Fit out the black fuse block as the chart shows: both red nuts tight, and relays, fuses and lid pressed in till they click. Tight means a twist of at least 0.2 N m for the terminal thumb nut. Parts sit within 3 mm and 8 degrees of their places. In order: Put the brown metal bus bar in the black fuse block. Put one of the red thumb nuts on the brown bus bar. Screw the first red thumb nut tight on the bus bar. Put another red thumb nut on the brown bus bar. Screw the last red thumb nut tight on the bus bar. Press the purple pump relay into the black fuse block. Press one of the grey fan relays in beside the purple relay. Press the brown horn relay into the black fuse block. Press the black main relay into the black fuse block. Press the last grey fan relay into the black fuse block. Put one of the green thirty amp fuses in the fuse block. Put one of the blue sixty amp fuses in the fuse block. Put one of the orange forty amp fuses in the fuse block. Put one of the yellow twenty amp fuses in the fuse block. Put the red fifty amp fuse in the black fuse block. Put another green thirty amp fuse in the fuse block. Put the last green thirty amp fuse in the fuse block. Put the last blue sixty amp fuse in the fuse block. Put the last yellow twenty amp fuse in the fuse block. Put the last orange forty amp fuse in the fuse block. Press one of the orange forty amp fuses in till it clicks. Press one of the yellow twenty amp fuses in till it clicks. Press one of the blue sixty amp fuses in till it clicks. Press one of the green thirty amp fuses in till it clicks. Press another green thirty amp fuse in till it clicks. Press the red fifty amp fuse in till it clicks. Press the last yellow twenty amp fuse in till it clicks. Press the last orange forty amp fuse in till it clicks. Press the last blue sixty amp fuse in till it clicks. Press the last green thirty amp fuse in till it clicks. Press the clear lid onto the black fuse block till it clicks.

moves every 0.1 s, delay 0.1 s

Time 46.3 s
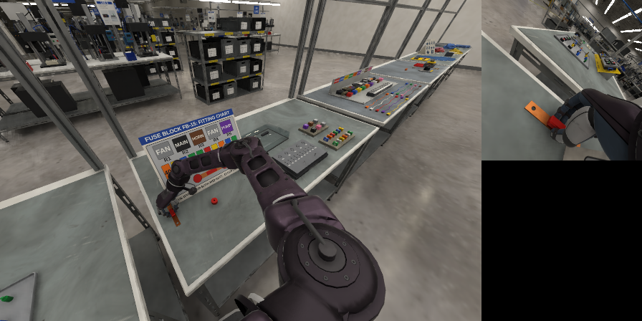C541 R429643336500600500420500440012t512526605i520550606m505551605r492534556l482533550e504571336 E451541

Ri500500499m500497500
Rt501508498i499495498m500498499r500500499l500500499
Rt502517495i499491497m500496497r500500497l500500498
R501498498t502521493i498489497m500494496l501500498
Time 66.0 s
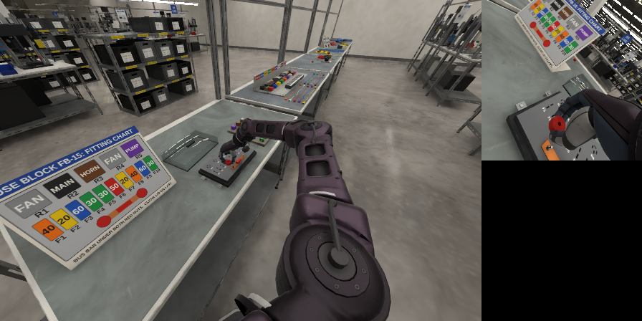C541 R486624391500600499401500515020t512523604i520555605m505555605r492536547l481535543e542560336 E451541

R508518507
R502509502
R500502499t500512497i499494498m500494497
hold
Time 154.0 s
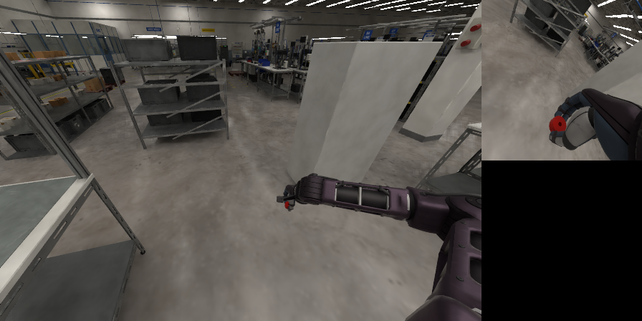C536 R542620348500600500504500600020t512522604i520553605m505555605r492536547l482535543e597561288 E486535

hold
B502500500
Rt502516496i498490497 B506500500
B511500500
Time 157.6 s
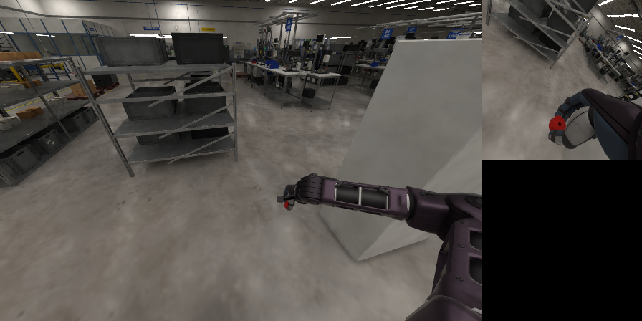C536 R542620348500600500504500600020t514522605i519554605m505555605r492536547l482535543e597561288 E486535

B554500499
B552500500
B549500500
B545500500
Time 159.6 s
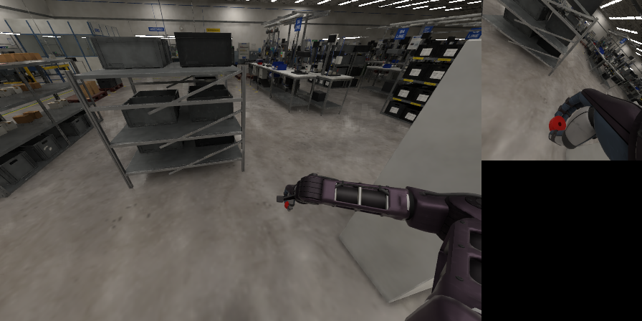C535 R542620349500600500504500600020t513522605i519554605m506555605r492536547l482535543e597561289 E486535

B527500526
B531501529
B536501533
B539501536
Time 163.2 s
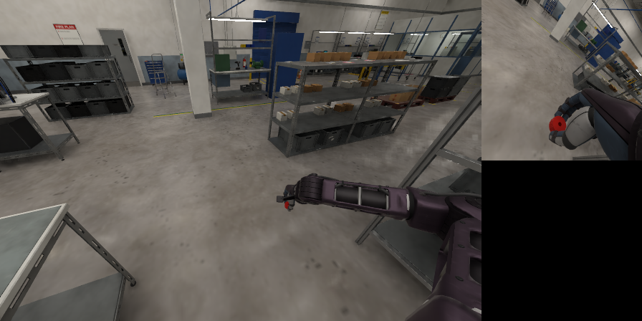C536 R542620348500600500504500600020t512522605i520554605m505555605r492536547l482535543e597561288 E486535

B528500526
B524500523
B519500518
B515501514
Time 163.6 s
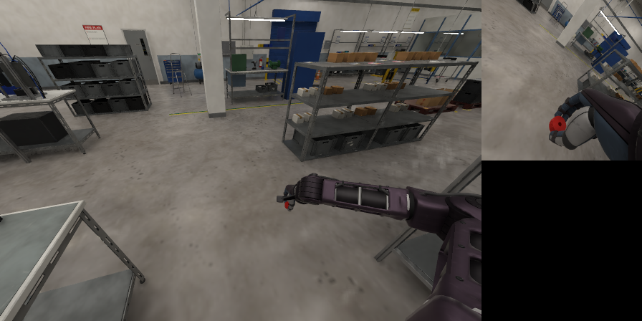C536 R542620348500600500504500600020t512522605i520554605m505555605r492536547l482535543e597561288 E486535

B511500510
B506500506
B503500502
Rt503514496 B504500500
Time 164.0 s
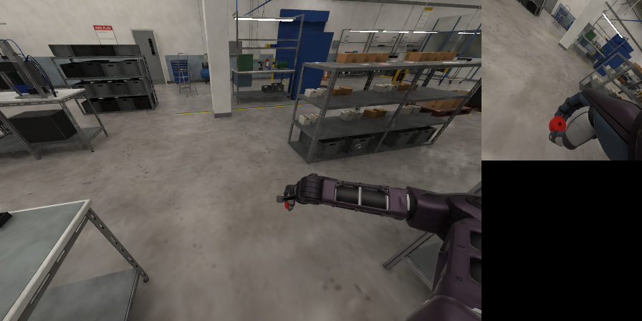C536 R542620348500600500504500600020t512522605i520554605m505555605r492536547l482535543e597561288 E486535

B508500500
B514500500
B520500500
B525500500
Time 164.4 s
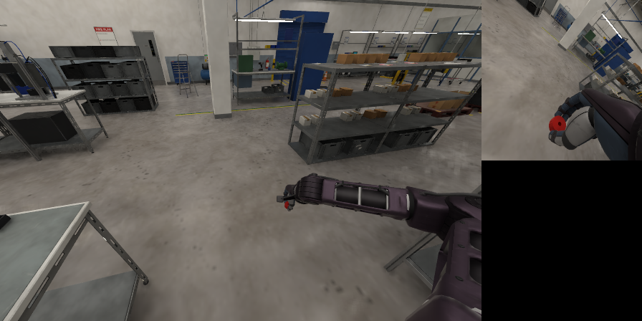C535 R542620349500600500504500600020t513522605i520554605m505555605r492536547l482535543e597561289 E486535

B530500500
B535500500
B540500500
B544500501
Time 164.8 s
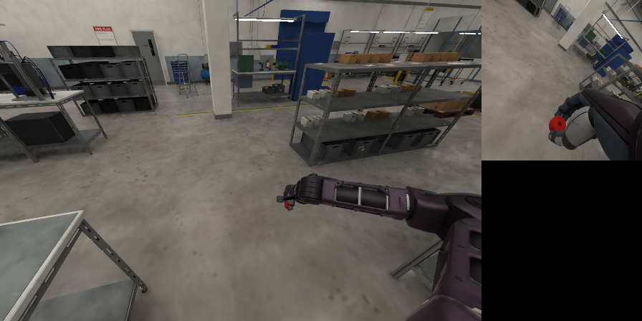C535 R542620349500600500504500600020t513522605i520554605m505555605r492536547l482535543e597561289 E486535

B547500501
B551500501
B554500500
B558500500
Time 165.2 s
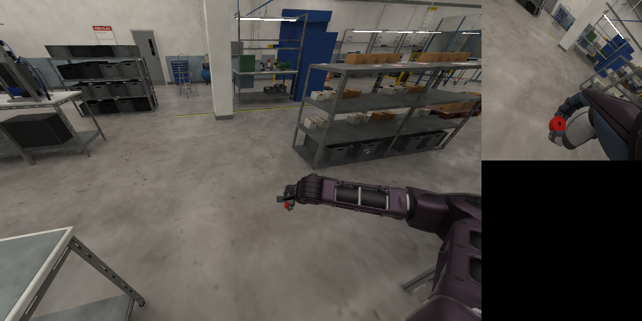C535 R542620348500600500504500600020t513522605i520554605m505555605r492536547l482535543e597561289 E486535

B562500500
B564500501
B565500501
B567500501
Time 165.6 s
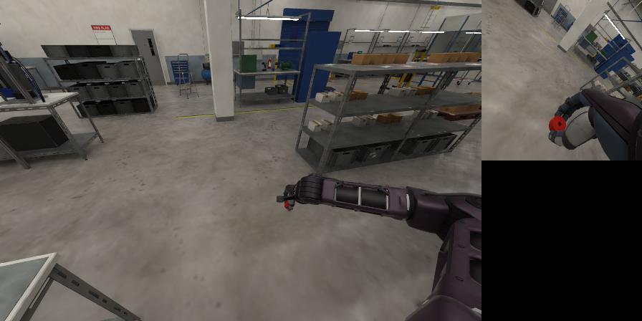C535 R542620348500600500504500600020t513522605i520554605m505555605r492536547l482535543e597561289 E486535

B568500501
B570500501
B569500500
Rt501514497i499491497m500496499 B570500500
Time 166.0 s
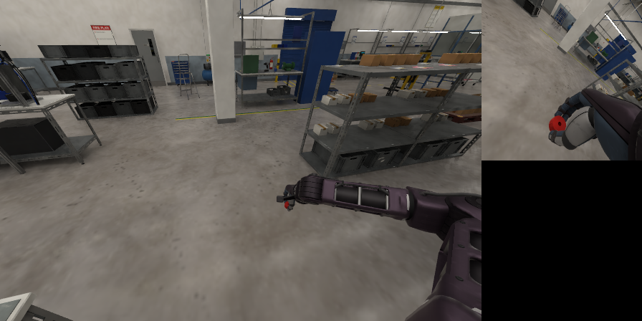C536 R542620348500600500504500600020t513522605i520554605m505555605r492536547l482535543e597561288 E486535

B570500501
B568500501
B568500501
B566500500
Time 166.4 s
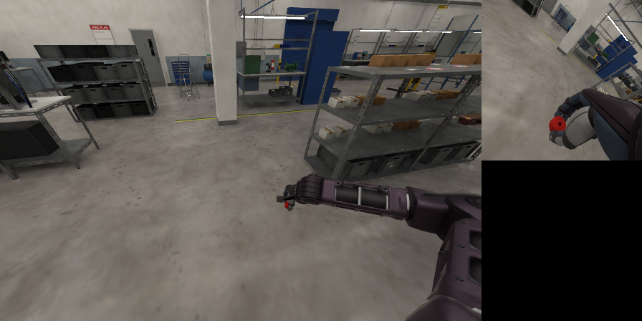C536 R542620348500600500504500600020t512522605i520554605m505555605r492536547l482535543e597561288 E486535

Rt502515496m500494498 B565500500
Ri498491497 B561500500
Rt503516495 B559500501
B556500501
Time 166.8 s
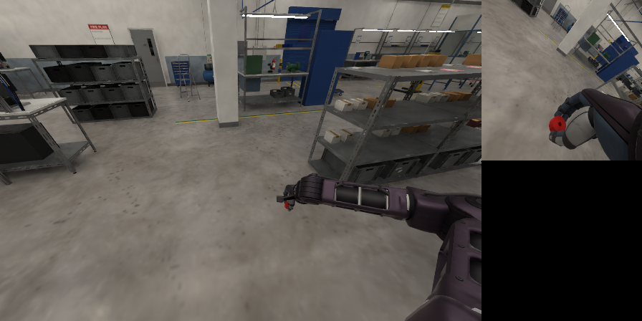C536 R542620348500600500504500600020t512522605i520554605m505555605r492536547l482535543e597561288 E486535

Ri499490497 B553500501
B550500500
B545500500
B541500500
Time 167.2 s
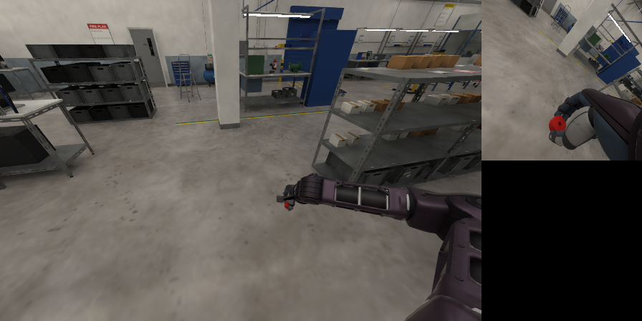C536 R542620348500600500504500600020t513522604i521554605m505555605r492536547l482535543e597561288 E486535

B537500501
B532500501
B528500500
B522500500
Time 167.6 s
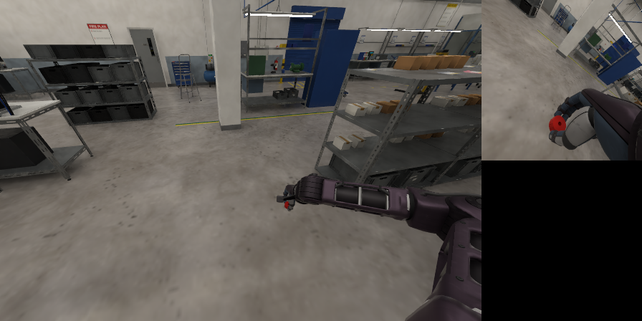C536 R542620348500600500504500600020t513522604i521554605m505555605r492536547l482535543e597561288 E486535

B517500500
B511500500
B506500500
B503500501
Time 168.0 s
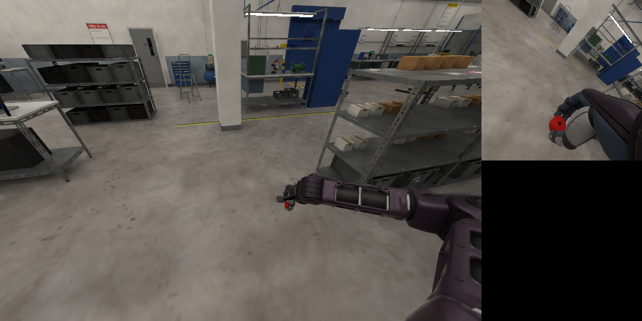C536 R542620348500600500504500600020t513522604i521554605m505555605r492536547l482535543e597561288 E486535

B504500503
B508500507
B513501512
B518501517
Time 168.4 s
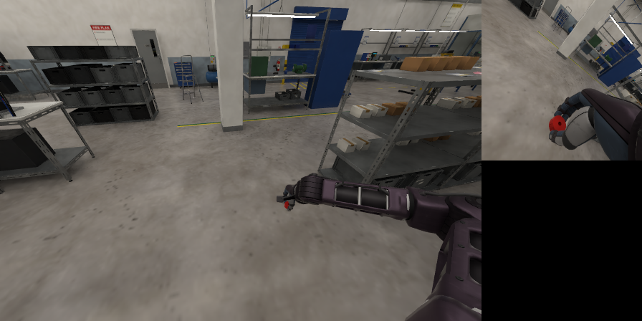C535 R542620349500600500504500600020t513522604i521554605m505555605r492536547l482535543e597561290 E486535

B522500520
B526500524
B530501528
B534501532
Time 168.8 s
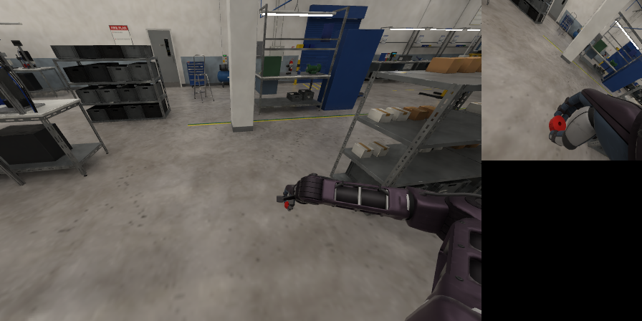C535 R542620349500600500504500600020t513522604i521554605m505555605r492536547l482535543e597561289 E486535

B538501535
B542502539
B545502542
B549502546
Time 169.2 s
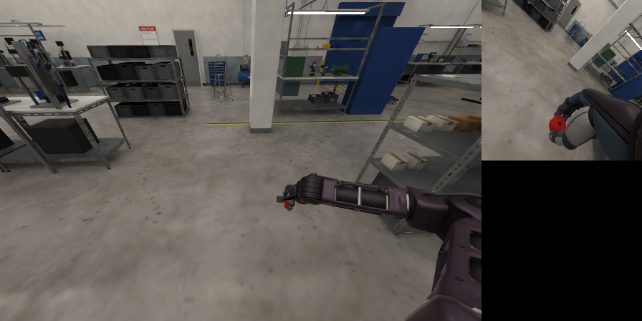C535 R542620348500600500504500600020t513522604i521554605m505555605r492536547l482535543e597561289 E486535

B553502549
B554502551
B557503553
B560503556
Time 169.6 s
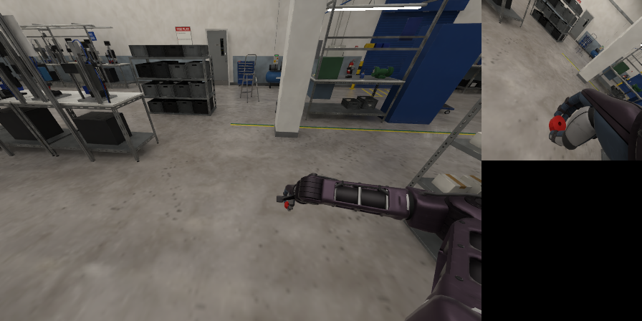C535 R542620348500600500504500600020t513522604i521554605m505555605r492536547l482535543e597561289 E486535

B562503557
B564504559
B567504562
B567504563
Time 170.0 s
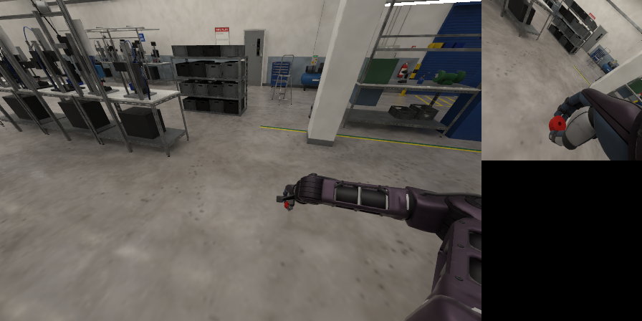C535 R542620348500600500504500600020t513522604i521554605m505555605r492536547l482535543e597561289 E486535

Rt504515496 B569504565
B570504566
B570504565
B571505566
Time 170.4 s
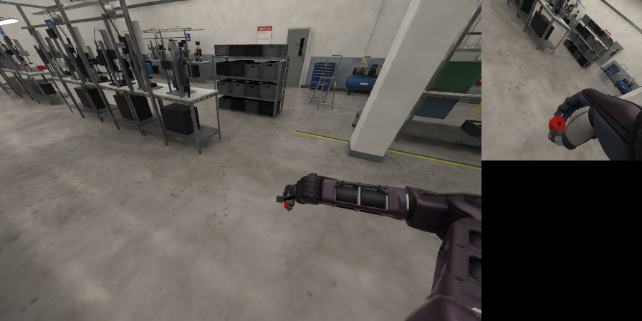C535 R542620348500600500504500600020t514522605i521554605m505555605r492536547l482535543e597561289 E486535

B570505565
Rt501516496i497489496 B569504564
B569504564
B568504564
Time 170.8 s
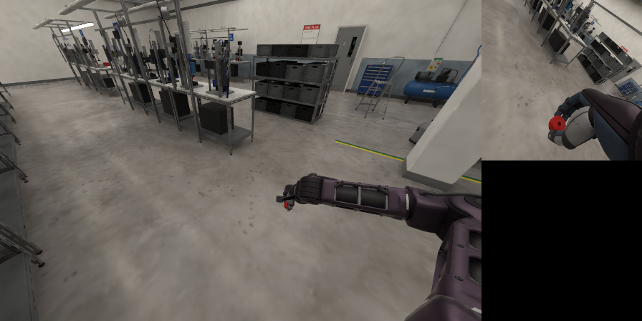C536 R542620348500600500504500600020t514522605i519554605m505555605r492536547l482535543e597561289 E486535

Rt501517495m500494498 B568504564
Rt501518495 B567504562
B565504560
B561503558
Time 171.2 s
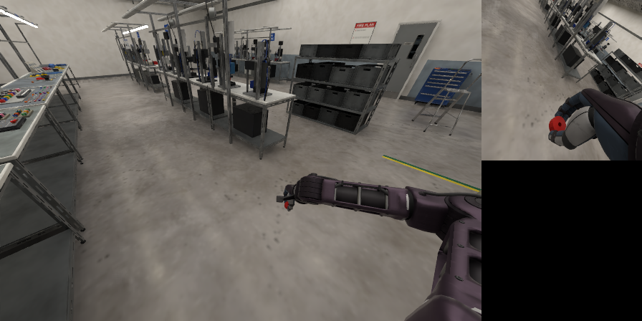C536 R542620348500600500504500600020t513522605i519554605m505555605r492536547l482535543e597561288 E486535

Rt502519494i499489496m500493497 B559503556
B557503553
Rt502520494i499488496 B555503550
B551502548
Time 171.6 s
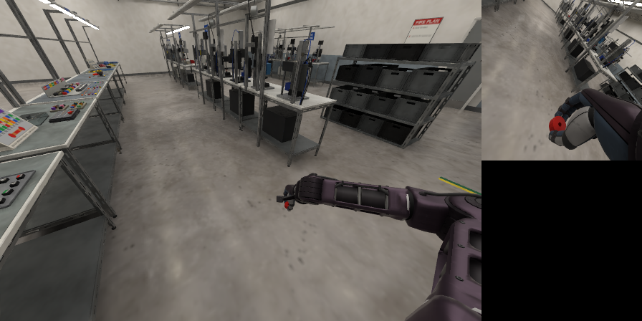C536 R542620348500600500504500600020t513522605i520553605m506554605r492536547l482535543e597561288 E486535

B548502545
B545502542
B542501539
B538501535
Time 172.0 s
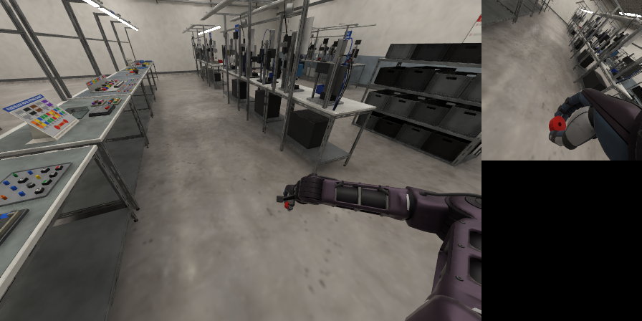C536 R542620348500600500504500600019t513522605i520553605m506555605r492536547l482535543e597561288 E486535

B534501532
B530501528
B525500524
B521500519
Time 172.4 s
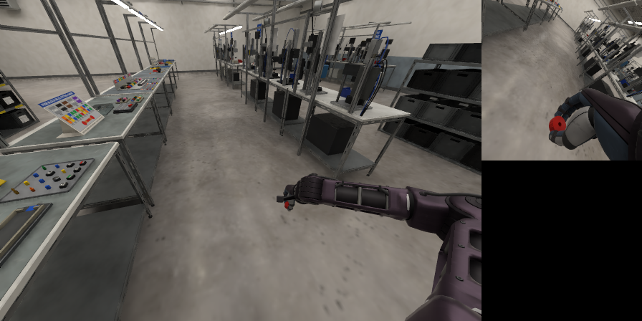C536 R542620348500600500504500600019t513522605i520553605m506555605r492536547l482535543e598561288 E486535

B517500515
B512500511
B507500507
hold
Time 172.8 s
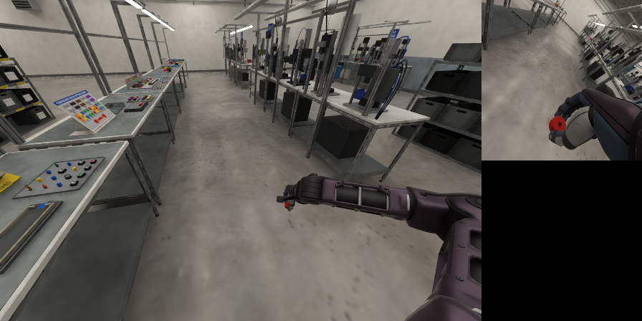C536 R542620348500600500504500600019t513522605i520553605m506555605r492536547l482535543e597561288 E486535

hold
hold
hold
hold
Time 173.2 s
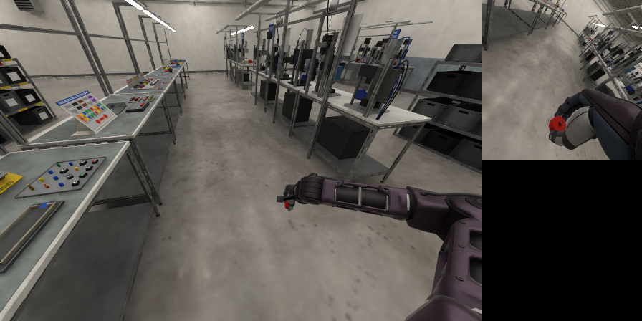C535 R542620348500600500504500600019t513522605i520553605m506555605r492536547l482535543e597561289 E486535

hold
B501500500
B504500500
B508500500
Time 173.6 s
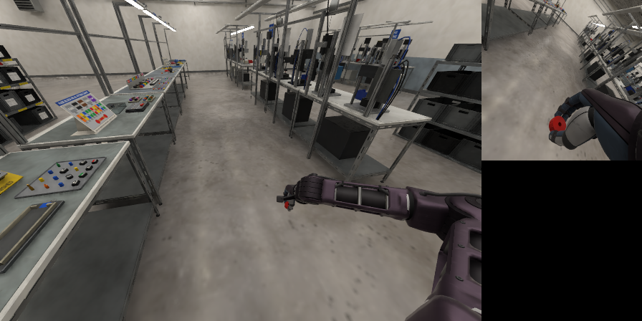C535 R542620349500600500504500600019t513522605i520553605m506555605r492536547l482535543e597561289 E486535

B511500500
B514500500
B518500500
B521500500
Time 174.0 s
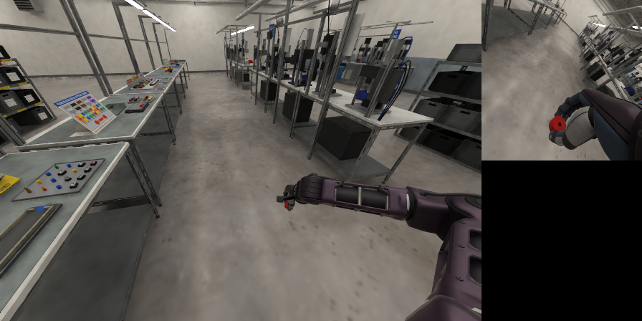C535 R542620349500600500504500600019t513522605i520553605m506555605r492536547l482535543e597561289 E486535

B523500500
B526500499
B529500499
B532500500
